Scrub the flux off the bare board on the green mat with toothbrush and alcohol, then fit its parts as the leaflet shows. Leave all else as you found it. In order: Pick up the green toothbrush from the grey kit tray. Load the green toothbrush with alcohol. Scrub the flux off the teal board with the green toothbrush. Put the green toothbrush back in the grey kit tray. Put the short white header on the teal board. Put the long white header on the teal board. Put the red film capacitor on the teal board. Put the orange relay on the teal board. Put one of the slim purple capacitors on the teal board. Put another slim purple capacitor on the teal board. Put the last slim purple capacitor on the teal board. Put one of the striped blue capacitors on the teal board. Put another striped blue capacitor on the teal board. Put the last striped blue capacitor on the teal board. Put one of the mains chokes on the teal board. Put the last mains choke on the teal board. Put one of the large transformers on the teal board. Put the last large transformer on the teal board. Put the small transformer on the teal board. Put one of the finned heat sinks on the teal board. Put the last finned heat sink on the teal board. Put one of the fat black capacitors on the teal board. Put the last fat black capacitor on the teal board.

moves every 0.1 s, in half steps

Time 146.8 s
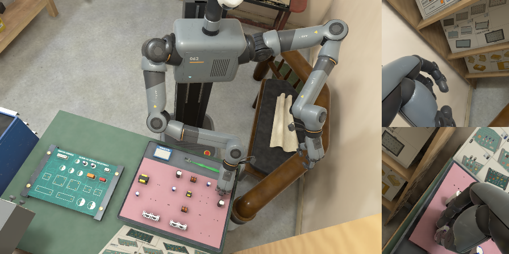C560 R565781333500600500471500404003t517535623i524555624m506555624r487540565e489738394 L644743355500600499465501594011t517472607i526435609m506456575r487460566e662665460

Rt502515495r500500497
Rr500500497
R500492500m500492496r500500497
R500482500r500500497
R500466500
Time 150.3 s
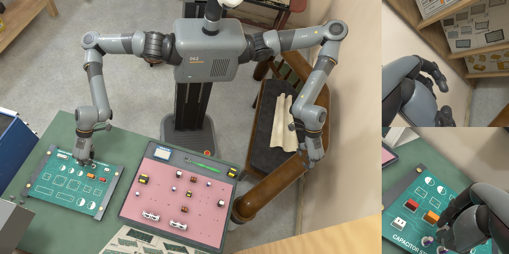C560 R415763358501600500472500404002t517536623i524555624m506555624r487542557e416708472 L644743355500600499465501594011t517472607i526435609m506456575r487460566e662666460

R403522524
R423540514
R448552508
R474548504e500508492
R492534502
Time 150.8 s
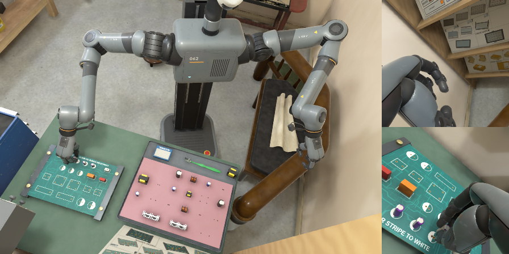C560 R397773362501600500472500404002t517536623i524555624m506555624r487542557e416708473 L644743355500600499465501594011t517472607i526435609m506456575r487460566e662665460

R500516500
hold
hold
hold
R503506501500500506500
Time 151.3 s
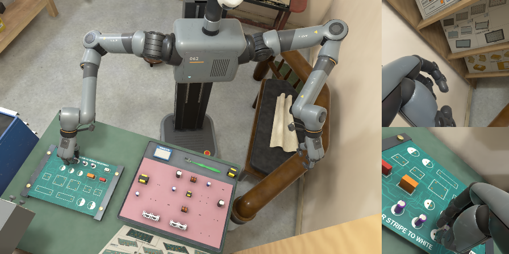C560 R397775362500600500472500404002t517536623i524555624m506555624r487542557e416709473 L644743355500600499465501594011t517472607i526435609m506456575r487460566e662665460

R503510503502502512500
R503508501500502508500
R502504499
R499506498
hold
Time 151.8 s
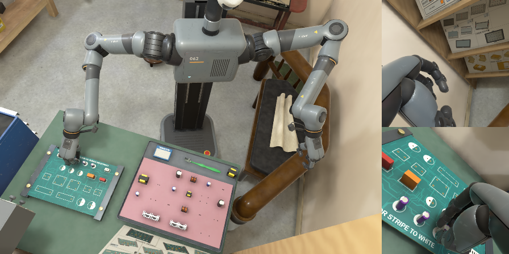C560 R397778362495600500471499404002t517536623i524555624m506555624r487542557e417711473 L644743355500600499465501594011t517472607i526435609m506456575r487460566e662665460

R500504500
hold
R500502500
hold
hold
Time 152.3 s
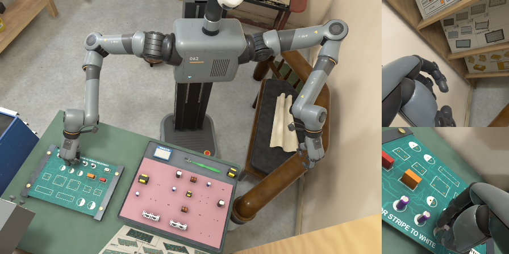C560 R397778362495600500471499404002t517536623i524555624m506555624r487542557e417711473 L644743355500600499465501594011t517472607i526435609m506456575r487460566e662665460

hold
R501502502t500507498i500496499m500496498
R501504502t500501500i500499500m500499500
R500504500t500499500i500501500m500501500
Rt500499500i500502500m500502500
Rt500498500i500502500
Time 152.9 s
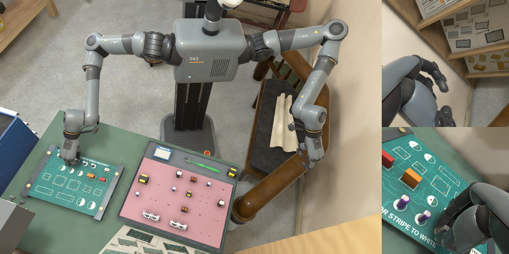C560 R397779362495600500471499404006t517534623i524557625m506557625r487542557e417712473 L644743355500600499465501594011t517472607i526435609m506456575r487460566e662665460

R500498500t500498500i500503500m500503500
R500488500t500491500i501510500m500511500r500499504
R500474500t500486500i501515500m500516500r500499505
R504452499t500490500m500512500r500499505
R511434496r500499506
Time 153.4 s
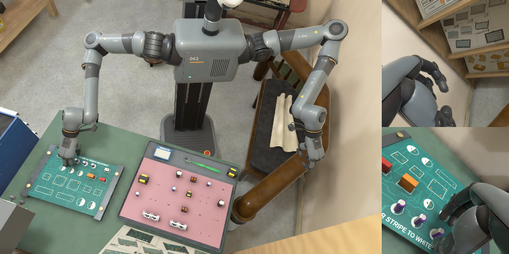C560 R397773362495600500471499404033t517522623i526571625m506572625r487541561e417709474 L644743355500600499465501594011t517472607i526435609m506456575r487460566e662665460

R534432483e489472493
R563438468r500500503
R583460457501500497500
R593482450r500500501
R597496449
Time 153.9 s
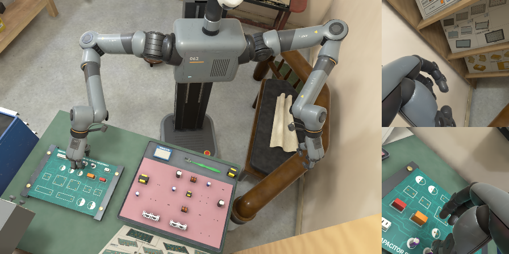C560 R414760353496600501471500404036t517521623i526573625m506573625r487540566e414706467 L644743355500600499465501594011t517472607i526435609m506456575r487460566e662665460

R599500448499500498500
R600500450e492500427
R600498450499500498500 Le500502500
R600498450499500496500
R599500448
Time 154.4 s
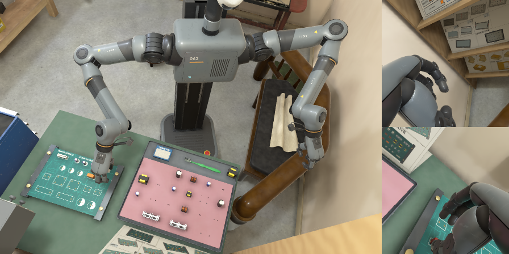C560 R441760340498600501471500404036t517521623i526573625m506573625r487540567e412707446 L644743355500600499465501593011t517472607i526435609m506456575r487460566e662665460

R597504449
R594508452499500496500
R581522458
R565536467
R540540481
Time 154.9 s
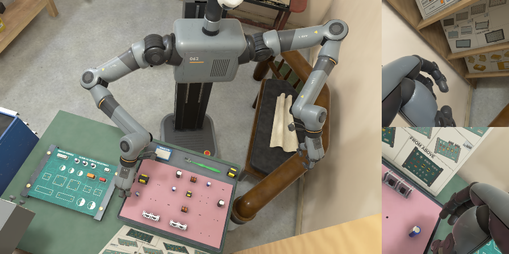C560 R464765327499600501471500404036t517521623i526573625m506573625r487540567e420719427 L644743355500600499465501594011t517472607i526435609m506456575r487460566e662665460

R518536492
R506522498
R500508500
hold
hold
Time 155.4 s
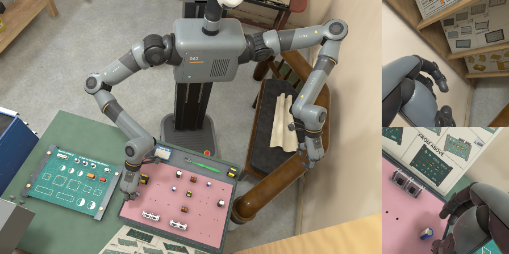C560 R466770326499600500471500404036t517521623i526573625m506573625r487540567e422723426 L644743355500600499465501594011t517472607i526435609m506456575r487460566e662665460

R510524497t500502500i500497500m500497500
R515546495t500505500i500495500m500495500
R511548496i500495500m500495500
R504536499t500504500i500495500m500495500
R501522502t500503500i500495500m500495500
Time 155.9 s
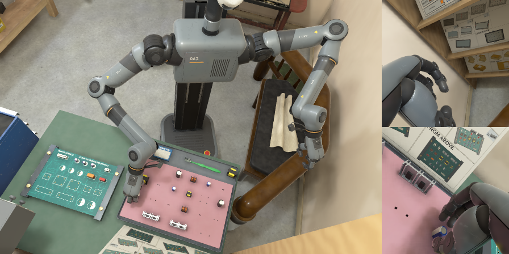C560 R469779325499600500471500404025t517525623i525567625m506567625r487540567e425727425 L644743355500600499465501594011t517472607i526435609m506456575r487460566e662665460

R501512502t500503500i500495500m500494500
Rt500503500i500495500m500494500
Rt500504500i500495500m500494500
Rt500504500i500495500m500494500
Rt500504500i499495500m500494500
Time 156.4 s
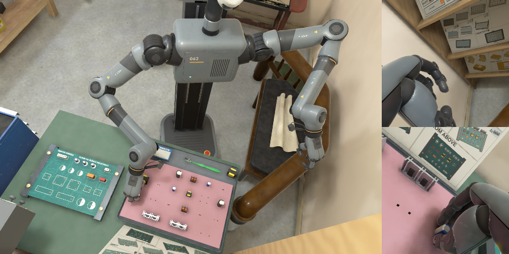C560 R469781326500600500471500404012t517530623i525559625m506558625r487540567e426728425 L644743355500600499465501594011t517472607i526435609m506456575r487460566e662665460

Rt500504500i499494500m500494500
Rt500501500i500499500m500498499
Rt500507498i500497498m500497497r500500499
Rt501513496i500495497m500494496r500500497
Rt501517494i499493497m500493496
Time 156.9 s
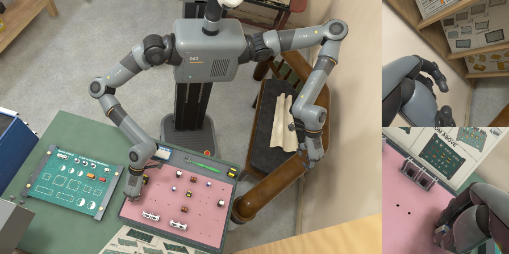C560 R469781326499600500471500404008t517532623i524557624m506555624r487540565e426728425 L644743355500600499465501594011t517472607i526435609m506456575r487460566e662665460

Rt501515495r500500497
Ri499492497m500492496r500500497
R500492500r500500497
R500482500r500500497
R498466501
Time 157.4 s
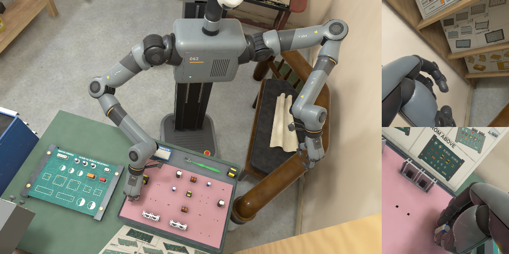C560 R469779326499600500471500404007t517533623i524557624m506555624r487540560e425727425 L644743355500600499465501594011t517472607i526435609m506456575r487460566e662665460

R494452502r500501497
R481438506e476464505
R459436515502500499500
R430450524r500501499
R407470531
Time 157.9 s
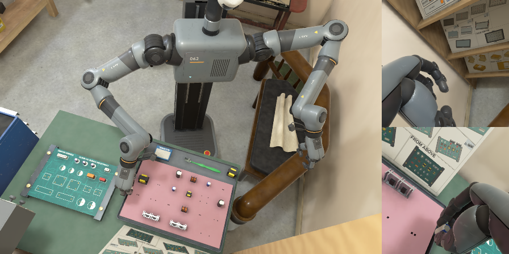C560 R460765329500600500471500404007t517533623i524557624m506555624r487542557e418717430 L644743355500600499465501593011t517472607i526435609m506456575r487460566e662665460

R396488535
R396496535
R396500535500498500500
R396500535
R393500533
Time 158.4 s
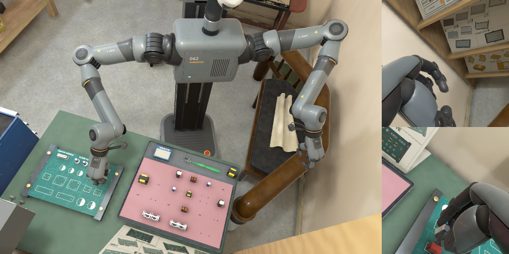C560 R432763338500600500472500404007t517533623i524557624m506555624r487542557e412705448 L644743355500600499465501594011t517472607i526435609m506456575r487460566e662665460

R393502533e495474552
R396510535503500501500
R401522533
R424538524
R448552516500500500500
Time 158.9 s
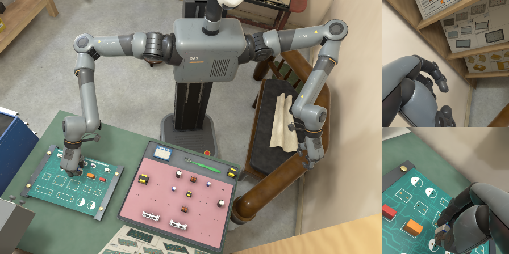C560 R406768347500600501472501404007t517533623i524557624m506555624r487542557e412702459 L644743355500600499465501594011t517472607i526435609m506456575r487460566e662665460

R475548508
R490536503
R498518501
hold
hold
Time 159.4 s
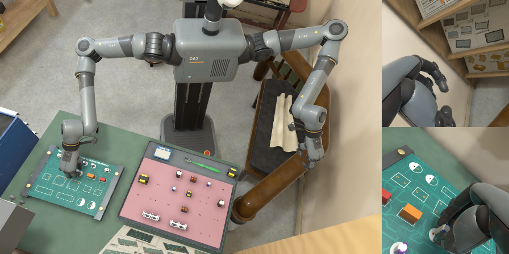C560 R402775348500600501472501404007t517533623i524557624m506555624r487542557e412705459 L644743355500600499465501594011t517472607i526435609m506456575r487460566e662665460

R503504501498498501500
R503508501
R501508502
hold
R500504500
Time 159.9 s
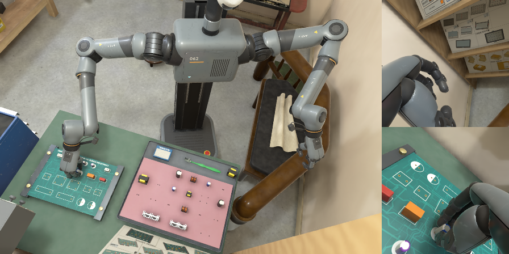C560 R402777348500600500473500404007t517533623i524557624m506555624r487542557e412706459 L644743355500600499465501594011t517472607i526435609m506456575r487460566e662665460

R500504500
R500504500
R500504500
hold
hold
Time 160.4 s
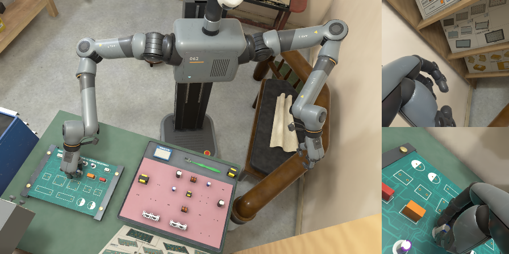C560 R402778348500600500473500404007t517533623i524557624m506556624r487542557e413707459 L644743355500600499465501594011t517472607i526435609m506456575r487460566e662665460

hold
R500502500t501507498i500496499m500496498
R500504500t500501500i500499500m500499500
Rt500499500i500501500m500501500
Rt500499500i500502500m500502500
Rt500498500i500502500m500502500
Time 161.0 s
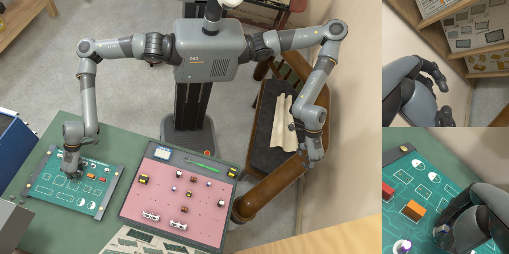C560 R402778348500600500473500404011t517531623i525559625m506558625r487542557e413707459 L644743355500600499465501594011t517472607i526435609m506456575r487460566e662665460

R500498500t500498500i500503500m500503500
R500488500t500492500i501510500m500512500r500499504
R500474500t500489500i501513500m500515500r500498506
R504452501t500492500m500511500r500498506
R515436500t500497500r500499505e493464504
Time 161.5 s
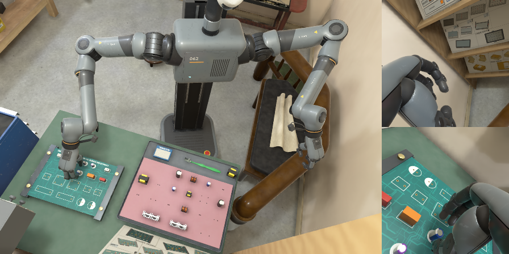C560 R403771348500600500473500404035t517521623i526572625m506573625r487540563e412704460 L644743355500600499465501594011t517472607i526435609m506456575r487460566e662665460

R544434495r500500504e494468502
R578444488
R598464486
R608484483
R612498484
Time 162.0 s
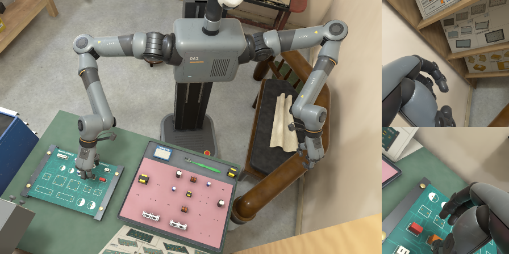C560 R426761345500600500473500404036t517521623i526573625m506573625r487540566e411701457 L644743355500600499465501594011t517472607i526435609m506456575r487460566e662666460

R612500482e498502453
R610500478
R607500475500502500500
R609500472
R611500472
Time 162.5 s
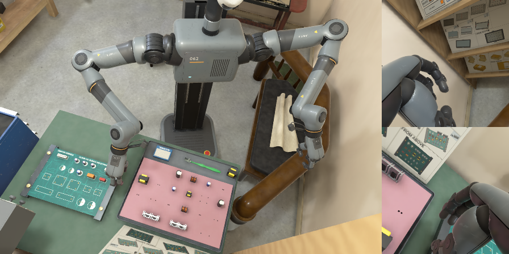C560 R456761338499600500472500404036t517521623i526573625m506573625r487540566e412705440 L644743355500600499465501594011t517472607i526435609m506456575r487460566e662665460

R612500476499500498500
R612498482
R612498488
R613500492
R612504496
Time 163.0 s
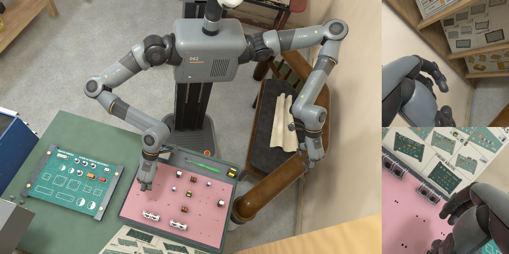C560 R486761334500600500472500404036t517521623i526573625m506573625r487540566e424721420 L644743355500600499465501594011t517472607i526435609m506456575r487460566e662665460

R609510500e562542437
R594524498e557534449 Le503506501
R571536492499502498500e550530466
R542542495
R518538498
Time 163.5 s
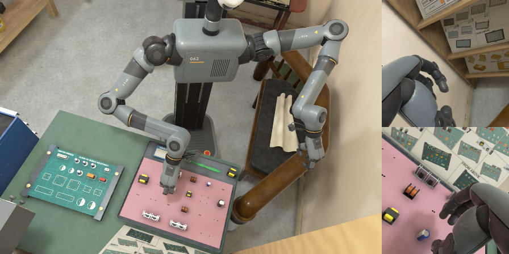C560 R506769333500600500471500404036t517521623i526573625m506573625r487540566e438731408 L644743355500600499465501593011t517472607i526435609m506456575r487460566e662665460

R504524501
R500508500
hold
R500500500
R500504500t500503500i500497500m500497500
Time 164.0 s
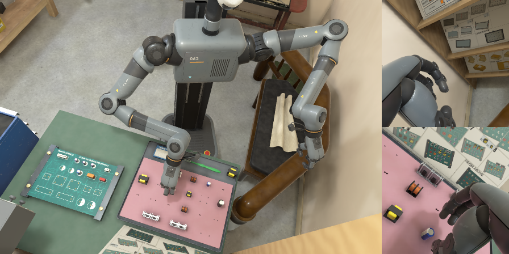C560 R506771333500600500471500404036t517521623i526573625m506573625r487540566e438732409 L644743355500600499465501594011t517472607i526435609m506456575r487460566e662665460

R508522498t500505500i500495500m500494500
R517540495t500505500i500495500
R513542496t500504500i500495500m500494500
R504534499t500504500i500495500m500494500
R500522500i500495500m500494500
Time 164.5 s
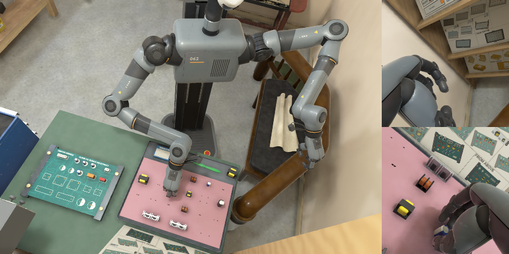C560 R508780332500600500471500404020t517528624i525565625m506563625r487540566e441735409 L644743355500600499465501594011t517472607i526435609m506456575r487460566e662665460

R498510501t500504500i500495500m500494500
Rt500504500i500495500m500494500
Rt500504500i499495500m500494500
Rt500504500i499495500m500494500
Rt500499500i499494500m500499499
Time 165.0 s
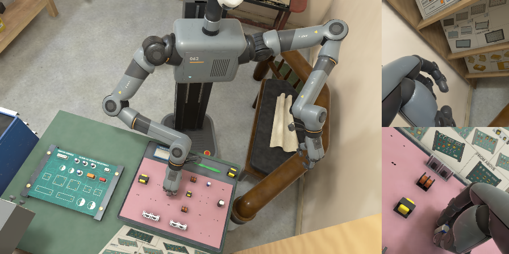C560 R508781332500600500471500404009t517531624i524558625m506556626r487540566e441735410 L644743355500600499465501594011t517472607i526435609m506456575r487460566e662665460

Rt500504499i500498499m500497498
Rt501511497i500496498m500495497r500500498
Rt501514496m500494498r500500497
Rt501512497i500496498r500500497
Ri500494498r500500497
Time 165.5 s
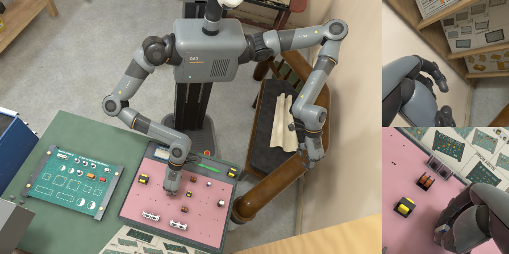C560 R508781332500600500471500404007t517533623i524558625m506556625r487540563e441735410 L644743355500600499465501594011t517472607i526435609m506456575r487460566e662665460

R500492500m500493497r500500497
R500482500r500500497
R500466500
R496452501m500494497r500501497e490482488
R480438502 Le503504501
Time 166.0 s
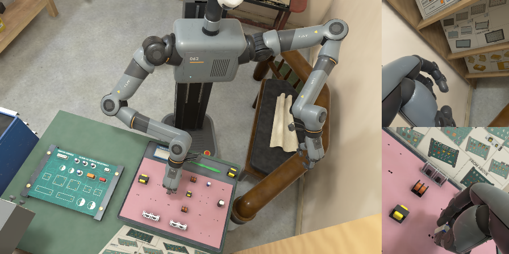C560 R508772332500600500471500404007t517533624i524557625m506555625r487541559e440733408 L644743355500600499465501594011t517472607i526435609m506456575r487460566e662665460

R458434507
R428450510502498499500r500501498
R403470511t501512496
R391486507t501513496m500493497r500501499
R389496501t501514496i499493498
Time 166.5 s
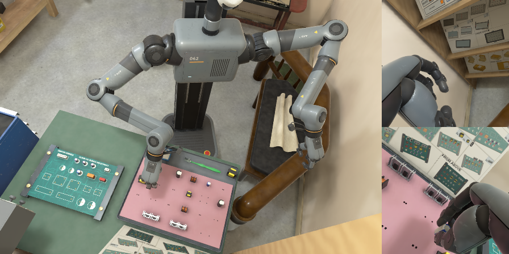C560 R484763334501600500472501404007t517533623i524557625m506555625r486542556e426723418 L644743355500600499465501594011t517472607i526435609m506456575r487460566e662666460

R390500503t501515495i499492497m500492496r500501500e446444561
R390500509e449436564
R390500516e456434568
R391500521e465432568
R394500529e471430570
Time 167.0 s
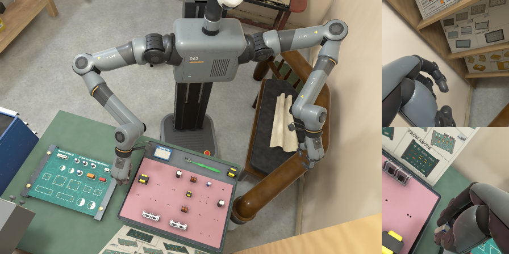C560 R455763338501600501472501404006t517533623i524557625m506555625r486543556e413706437 L644743355500600499465501594011t517472607i526435609m506456575r487460566e662665460

R395500533501500502500e479432567
R396500528
R393500525
R390500522
R391500519
